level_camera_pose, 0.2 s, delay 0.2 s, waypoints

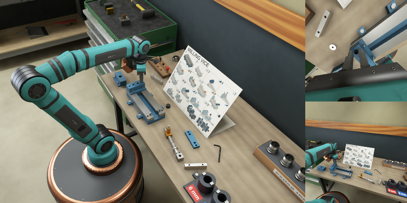R -54 920 1123, 1 100 -1, 8 -1 -100, 18. Camera 1842, 1 70 72, 100 -1 0
R486730531501600499508499400018

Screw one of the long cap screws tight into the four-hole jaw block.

R487730531501600499518499402018
